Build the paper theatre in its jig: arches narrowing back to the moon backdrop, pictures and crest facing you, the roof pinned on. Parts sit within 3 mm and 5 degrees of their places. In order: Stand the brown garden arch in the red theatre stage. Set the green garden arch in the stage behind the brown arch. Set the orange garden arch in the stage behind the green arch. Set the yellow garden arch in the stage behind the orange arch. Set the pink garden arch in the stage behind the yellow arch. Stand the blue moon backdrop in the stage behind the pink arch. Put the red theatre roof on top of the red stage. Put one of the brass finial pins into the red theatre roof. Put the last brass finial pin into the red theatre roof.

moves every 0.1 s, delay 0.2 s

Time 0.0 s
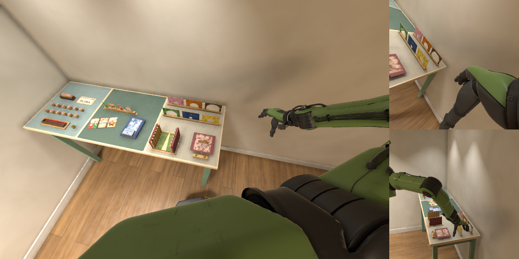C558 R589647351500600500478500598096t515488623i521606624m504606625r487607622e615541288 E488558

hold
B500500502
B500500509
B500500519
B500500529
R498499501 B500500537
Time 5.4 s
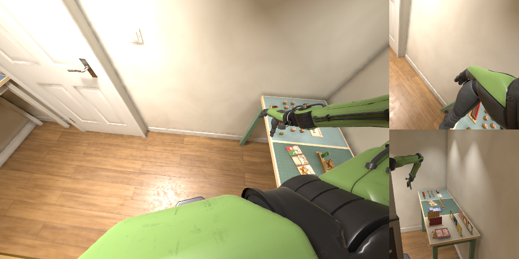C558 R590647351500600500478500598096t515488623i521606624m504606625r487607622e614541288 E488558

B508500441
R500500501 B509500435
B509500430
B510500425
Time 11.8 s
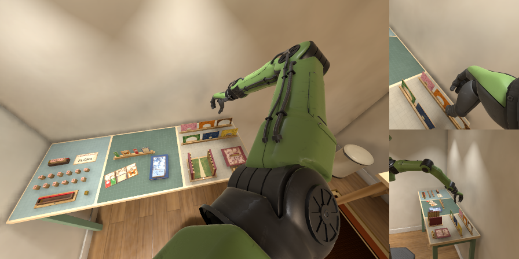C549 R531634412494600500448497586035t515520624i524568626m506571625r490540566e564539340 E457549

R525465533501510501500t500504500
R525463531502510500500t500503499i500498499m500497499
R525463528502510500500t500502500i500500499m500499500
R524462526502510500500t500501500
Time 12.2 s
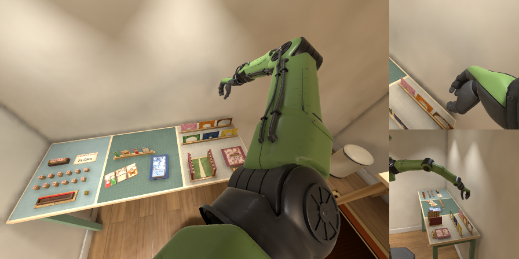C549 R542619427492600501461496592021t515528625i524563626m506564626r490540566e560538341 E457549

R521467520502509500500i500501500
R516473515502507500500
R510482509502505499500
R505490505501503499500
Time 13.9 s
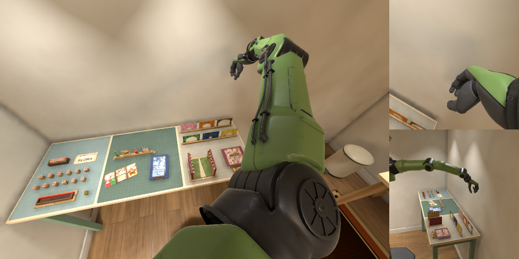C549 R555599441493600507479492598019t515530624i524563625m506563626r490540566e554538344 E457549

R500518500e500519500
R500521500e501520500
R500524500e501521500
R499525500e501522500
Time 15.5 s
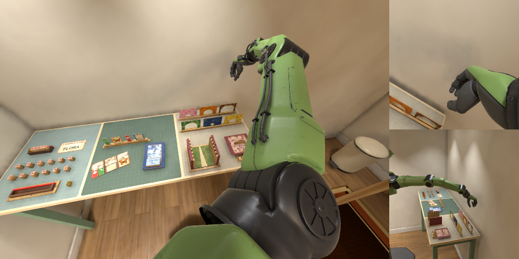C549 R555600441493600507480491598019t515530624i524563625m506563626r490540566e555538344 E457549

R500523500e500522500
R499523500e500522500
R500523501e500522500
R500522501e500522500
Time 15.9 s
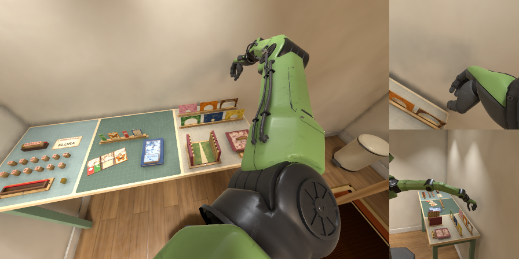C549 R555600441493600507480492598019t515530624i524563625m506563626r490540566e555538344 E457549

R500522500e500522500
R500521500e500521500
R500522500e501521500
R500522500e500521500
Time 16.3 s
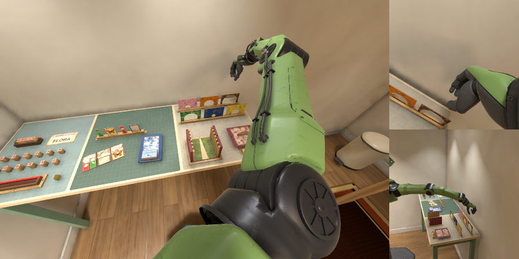C549 R555600441493600507480491598019t515530624i524563625m506563626r490540566e555538344 E457549

R500522500e500521500
R500521500e500521500
R499521500e500521500
R499522500e500521500
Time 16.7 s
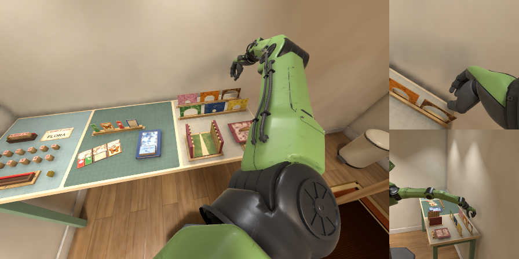C549 R555600441493600507480491598019t515530624i524563625m506563626r490540566e555538344 E457549

R500521500e500521500
R500520500e500521500
R500518500e500521500
R500514500e499519500
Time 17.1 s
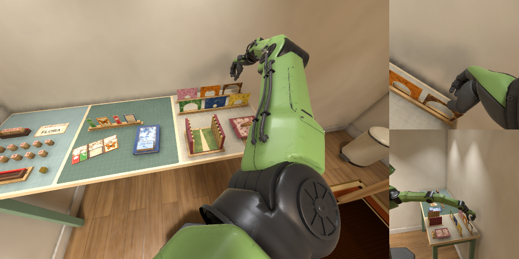C549 R555600441493600507480492598019t515530624i524563625m506563626r490540566e555538344 E457549

R500510500e500513500
R499506500e500507500
Re500503500
hold
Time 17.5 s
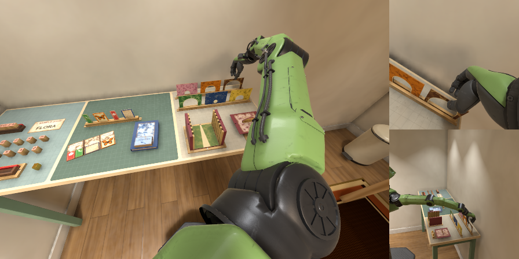C549 R555599441493600507479492598019t515530624i524563625m506563626r490540566e554538344 E457549

hold
R500505499
R500510499500500499500t500503500i500498500m500498500
R500510499t500505499i500499500m500497499
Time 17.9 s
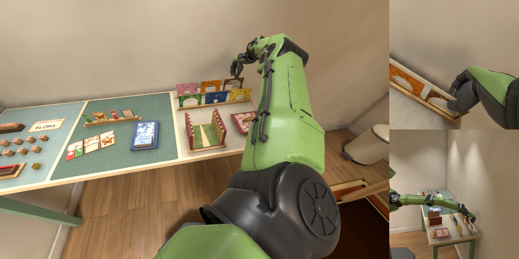C549 R555599441493600507479492598019t515530624i524563625m506563626r490540566e554539344 E457549

R500508500501500499500t500502500i500498500m500498500
Rt500505499m500497499
Rt500499500m500501500
Rm500501500
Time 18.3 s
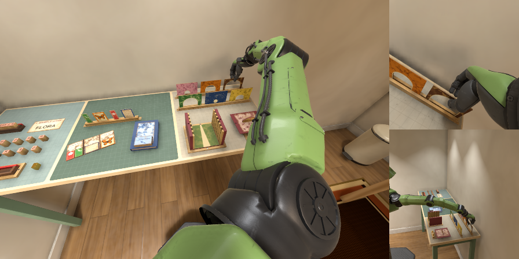C549 R555603441495600508480491597014t515533624i524562625m506561625r490540566e555539344 E457549

Rt500502500i500496500m500496500
Rm500496500
Rt500503500i500496500m500495500
Rt500503500i500496500m500496500
Ri500496500m500496500
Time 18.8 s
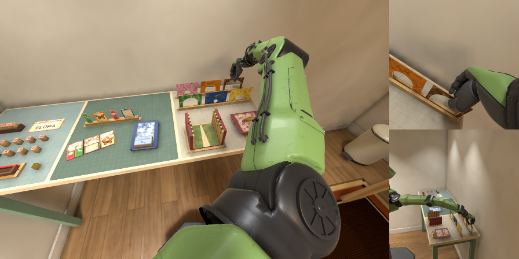C549 R555602441495600508480491597008t515535624i524558625m506558625r490540566e555539344 E457549

Rt500503500i500496500m500495500
Rt500503500i500495500
Rt500501500i499499500m500499500
Rt500508497i499497498m500497497r500500498
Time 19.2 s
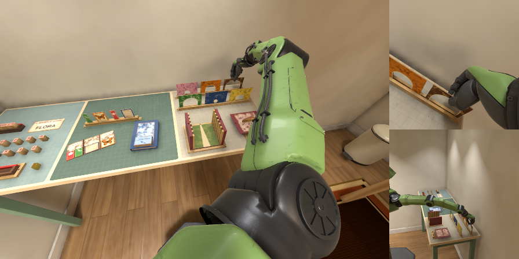C549 R555602441495600508480491597001t515538624i524554625m506554625r490540566e555539344 E457549

Rt501514494i498495497m500495496r500500497
Rt502516494i498494497m500493496
Ri498493498r500500497
Ri499493497r500500497
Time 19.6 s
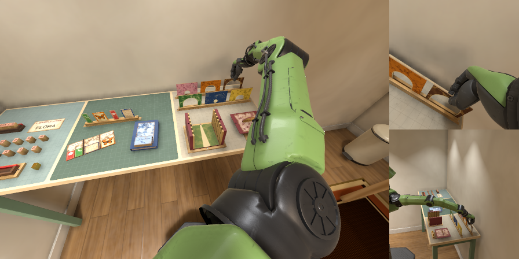C549 R555603441495600508480491597000t515539624i524553625m506553625r490541564e555539344 E457549

hold
Rr500501497
hold
hold
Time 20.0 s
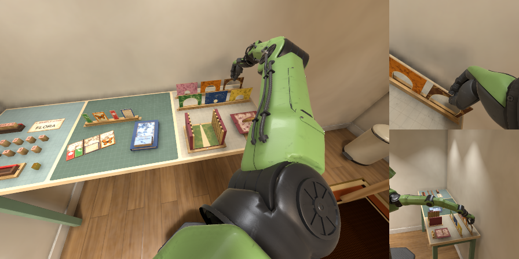C549 R555603441495600508480491597000t516540623i524553625m507553625r490541561e555539344 E457549

R500498500t501514495r500501497
R500494500e499495500
R499489500e499489500
R499484499e499483500
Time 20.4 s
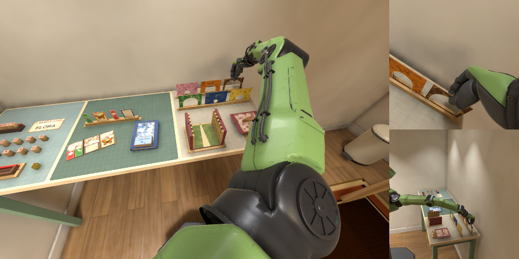C549 R555602441495600508480491597000t516540623i524553625m507553625r490542558e555539344 E457549

R500480499e499480500
R500477499e499479500
R500474499e499478500
R499474499e499478500
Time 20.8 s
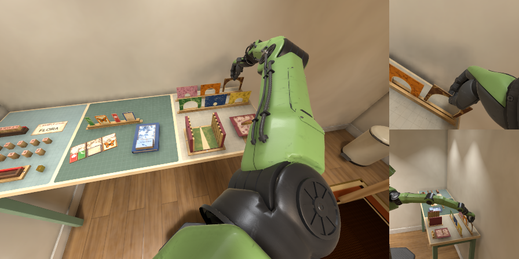C549 R555602441495600508480491597000t516540624i524553625m507553625r490542556e555539344 E457549

R499476499e499478500
R500477499e499478500
R500476499e499478500
R500476499e499478500
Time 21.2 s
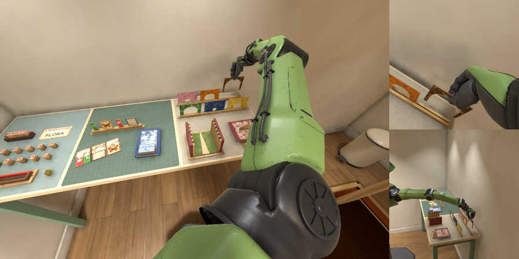C549 R555601441494600508479491597000t516540624i524553625m507553625r490542556e555539344 E457549

R500476499e499478500
R499477499e499478500
R499477499e499478500
R500476499e499478500
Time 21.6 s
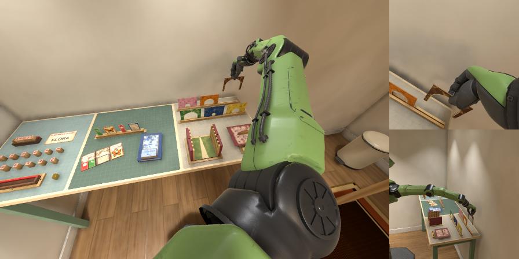C549 R555601441494600508479491597000t516540624i524553625m507553625r490542556e555539344 E457549

R500476499e499478500
R500477499t502514494i498494498m498492496r500501500e499478500
R500477499e499478500
R500476499e499478500
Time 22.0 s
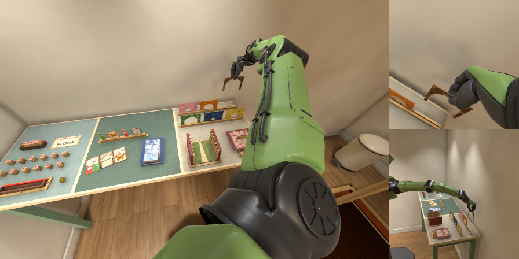C549 R555601441494600508479491597000t516540624i524553625m507553625r490542556e555539344 E457549

R499476499e499478500
R499476499e499478500
R499476499e499478500
R500477499e499478500
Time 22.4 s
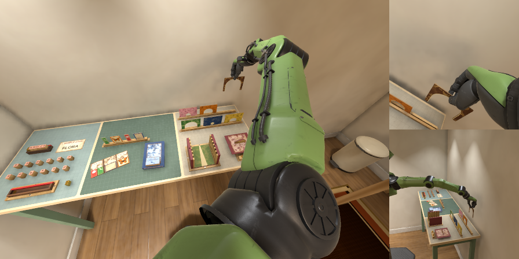C549 R555601441494600508479491597000t516540623i524553625m505552624r490543556e555539344 E457549

R500477499e499478500
R500477499e499478500
R500476499e499478500
R499478499t501514495i498493497m500494497e499478500
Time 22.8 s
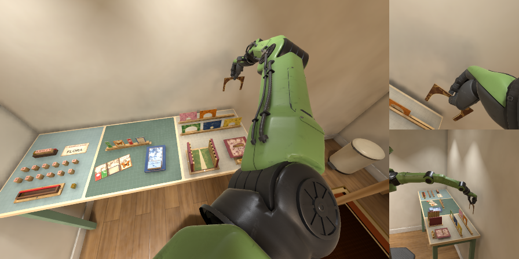C549 R555601441495600508479491597000t516540623i524553625m505552624r490543556e555539344 E457549

R499482499e500479500
R500487499e500483500
R500491499e500490500
Re499496500
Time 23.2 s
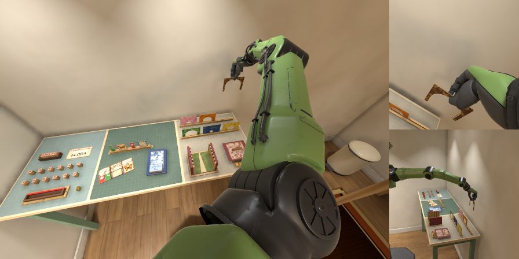C549 R555602441495600508479491597000t515540623i523553625m506552625r490543556e555539344 E457549

hold
hold
hold
hold
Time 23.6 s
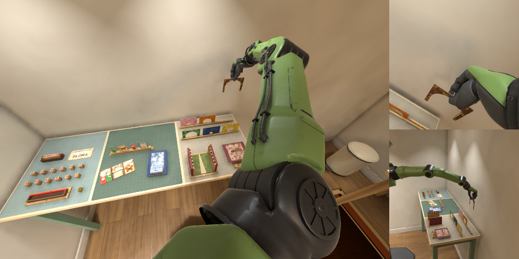C549 R555603440495600508479491597000t515540623i523553625m506552625r490543556e555539344 E457549

R495507497500499501500
R489516493501498502500
R483524488503496503500
R478529482504495503500
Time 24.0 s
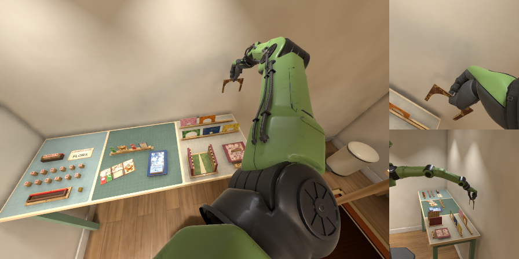C549 R553605440494599508479491597000t515540623i523553625m506552625r490543556e555539344 E457549

R473532476504495503500
R471532472505496503500
R470530468506497503500
R470528465506498502500
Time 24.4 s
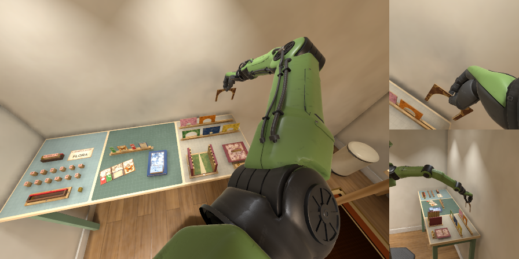C549 R543617432489599513473484595000t515540623i523553625m506552625r490543556e562538341 E457549

R471525462505498501500
R472522460505499501500
R473520458504499500500
R474517456504500500500
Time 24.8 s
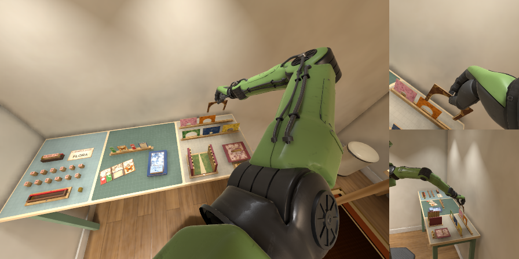C549 R531629417486597521470476592000t515540623i523553625m506552625r490543556e572541336 E457549

R476514454503500499500
R477512453502501499500
R479509452501501499500
R480508451501501499500
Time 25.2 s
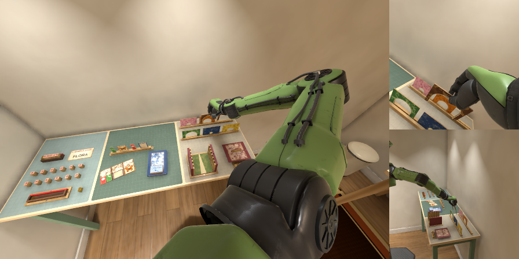C549 R521636398487596527470471591000t515540623i523553625m506552625r490543556e581551330 E457549

R483506451500501498500
R485505450498501498500
R487504449497501498500
R488504449496501498500
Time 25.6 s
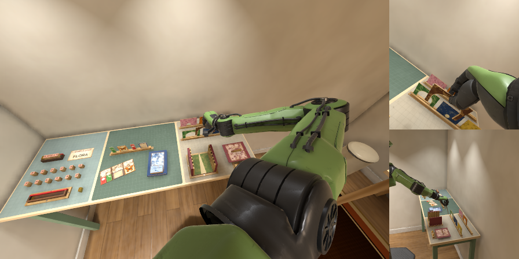C549 R513639377490596528472471591000t515540623i523553625m506552625r490543556e588566321 E457549

R492504448495501497500t500514495
R495506449494501496500
R498508454493501496500
R500509461493501496500
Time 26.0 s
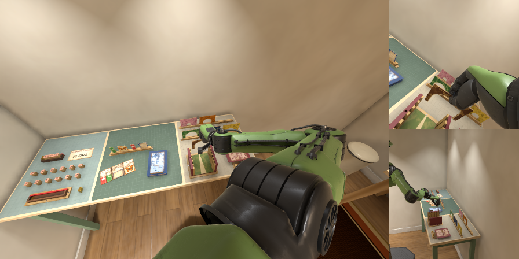C549 R509641355494597522472477593000t515540623i523553625m506552625r490543556e591582310 E457549

R502508471494501496500
R502506480496501497500
R501504489497501499500
R500503494
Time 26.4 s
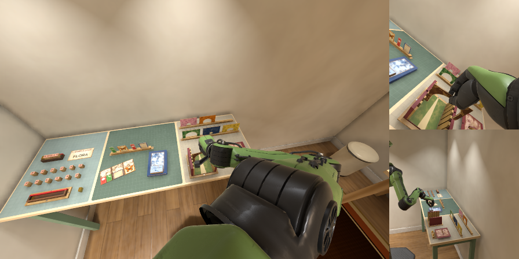C549 R509644341500599514473486595000t515540624i523553625m506552625r490543556e590597296 E457549

R500502497499500500500
hold
hold
hold
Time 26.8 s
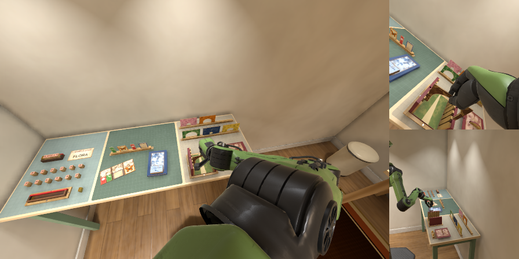C549 R510645338501599512473489596000t515540624i523553625m506552625r490543556e590600293 E457549

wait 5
R499502501
R498504502500501500500
R499505501499501500500
R500505500
R500504500
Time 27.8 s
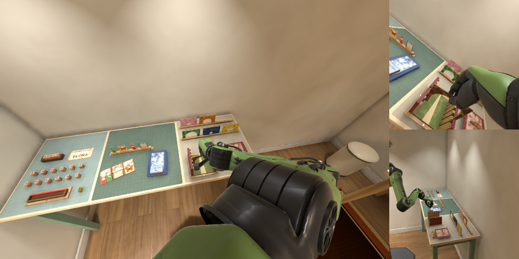C549 R509646338500599512474489596000t515540624i523553625m506552625r490543556e589602292 E457549

R499503500500500501500
R498502500
R499502500500500501500
R501502500500500502500
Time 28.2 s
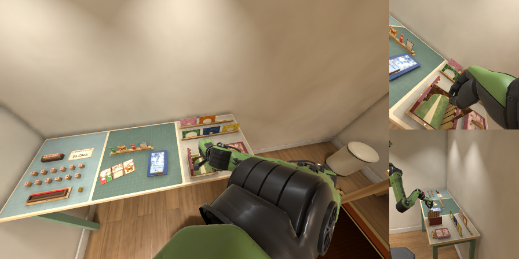C549 R509647338500599511474490596000t515540624i523553625m506552625r490543556e588603291 E457549

R503504500499500503500
R504506501499500504500
R504506501499500504500
R503503500
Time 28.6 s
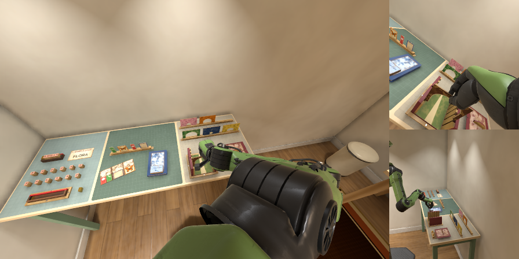C549 R509649339497599510474490596000t515540624i523553625m506552625r490543556e590601291 E457549

hold
hold
hold
R500502500
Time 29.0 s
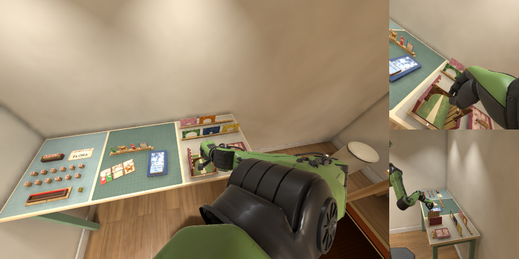C549 R510650339494599509475490596000t515540624i523553625m506552625r490543556e592596294 E457549

R500508500e499510499
R500516500e500518500
R500523500e499524498
R500527500500500500500e498528495
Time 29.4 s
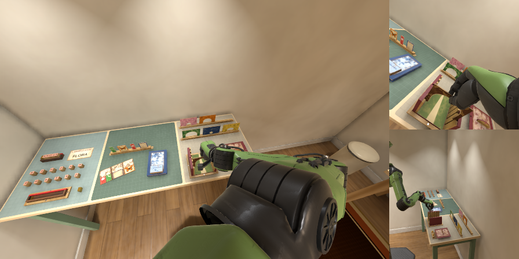C549 R510651339494599509475490596000t515540624i523553625m506552625r490543556e592595294 E457549

R500527499e499527495
R500523499e500523499
R500521500e500521501
R500518500e501518503
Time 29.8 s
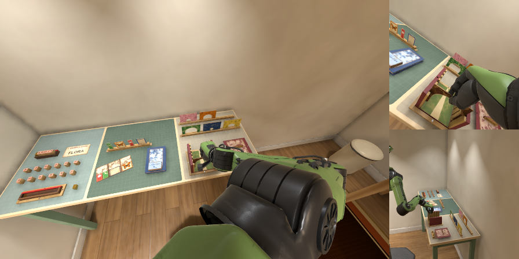C549 R510652339494599508475490596000t515540624i523553625m506552625r490543556e592597292 E457549

R500512500e502511505
hold
hold
hold
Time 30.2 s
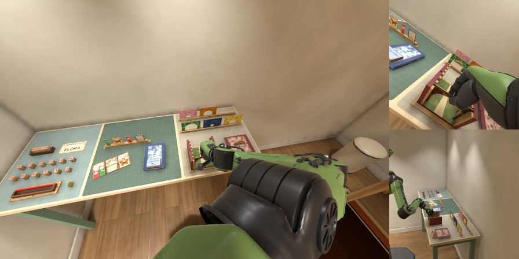C549 R510650339494599509475490596000t515540624i523553625m506552625r490543556e592596294 E457549

hold
R500500500i499494498
Rt500507498i500497499m500497499
Rt499500500i500499500m500499500
Rt500498500i500501500m500501500
Rt500497500i500503500m500503500
Rt500497500i500504500m500504500
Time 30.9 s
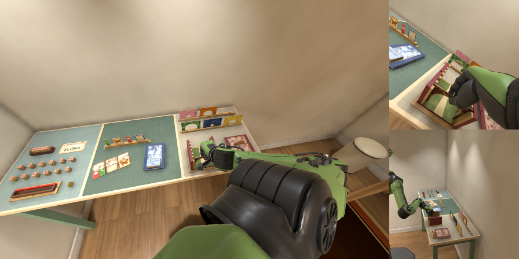C549 R510650339494599509475490596000t515539624i524553625m506553625r490543556e592596294 E457549

Rm500504500
R499500500i500503500m500504500r500499503
Rt500498500i500503500m500503500r500498506
Rm500503500r500497507
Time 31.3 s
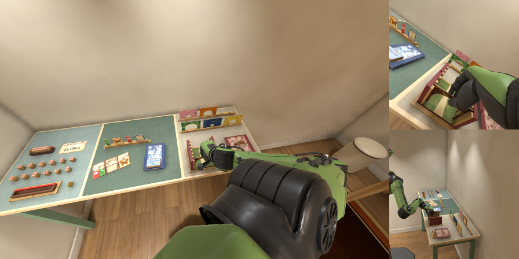C549 R511650339494599509475490596006t515536624i524557625m506556625r490543556e592596294 E457549

Rr500498506
Rr500499504
R500500501
hold
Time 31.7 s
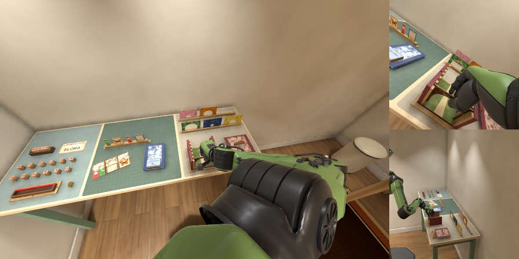C549 R510650339494599509475490596011t515534624i524560625m506560625r490540563e592596294 E457549

Rr500500501
hold
hold
hold
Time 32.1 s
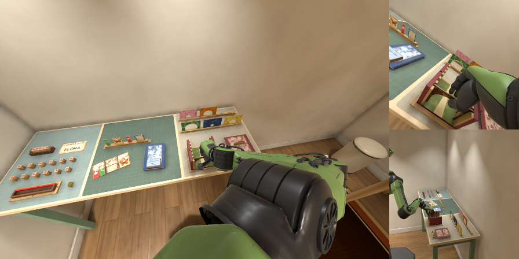C549 R510650339494599509475490596012t515534624i524560625m506560625r490540565e592596294 E457549

R500496500
R500492500501500500500
R500490500
R499488501501500501500t500496500i500503500m501503500
